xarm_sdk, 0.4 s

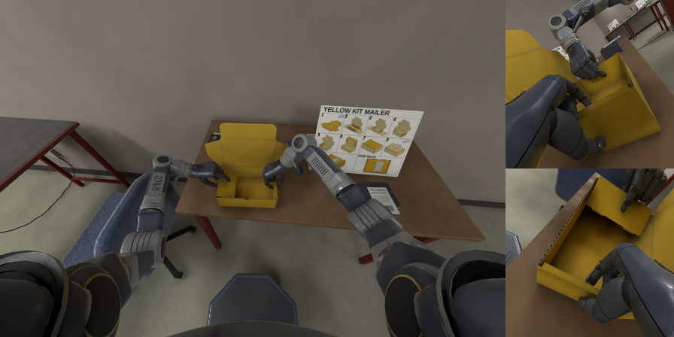R 494 -85 43, -19 -9 -98, 6 99 -10, 3, tips 13 28 124, 18 45 119, 6 46 63, -10 44 55, -22 42 50. L 506 133 58, 1 -56 -83, -7 83 -55, 33, tips 15 -14 124, 15 -81 125, 6 -44 67, -10 -41 66, -21 -39 59. Base. Head 0 52. Camera 104 2 665, 62 0 -78, 0 -100 0
right.set_servo_cartesian([493.8, -84.8, 43.4, -174.1, -10.4, 175.7])
right.set_gripper_position(25)
right.move_thumb(13.3, 27.7, 123.5)
right.move_index(18.5, 45.1, 118.9)
right.move_middle(6.1, 45.9, 62.5)
right.move_ring(-10.0, 43.8, 55.5)
right.move_little(-21.9, 41.6, 50.3)
left.set_servo_cartesian([506.3, 133.3, 58.5, -146.3, -1.9, -176.6])
left.set_gripper_position(293)
left.move_thumb(14.6, -14.4, 123.8)
left.move_index(14.6, -80.8, 125.1)
left.move_middle(6.0, -44.0, 67.4)
left.move_ring(-9.6, -40.6, 65.7)
left.move_little(-21.1, -39.3, 59.4)
base.move(0.0, 0.0, 0.0)
head.move(-0.1, 51.5)

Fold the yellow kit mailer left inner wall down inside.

right.set_servo_cartesian([493.0, -86.0, 36.9, -174.8, -10.9, 175.8])
right.set_gripper_position(1)
right.move_thumb(17.4, 60.1, 111.2)
right.move_index(22.3, 26.4, 106.1)
right.move_middle(6.1, 45.5, 63.0)
right.move_ring(-10.0, 43.5, 55.8)
right.move_little(-21.4, 41.7, 50.3)
left.set_servo_cartesian([504.6, 127.6, 44.2, -147.0, -3.3, -176.9])
left.set_gripper_position(285)
left.move_thumb(14.6, -14.4, 124.8)
left.move_index(14.6, -78.8, 126.1)
left.move_middle(5.9, -44.6, 79.6)
left.move_ring(-9.7, -39.9, 65.8)
left.move_little(-20.7, -39.3, 59.5)
base.move(0.1, 0.1, 0.0)
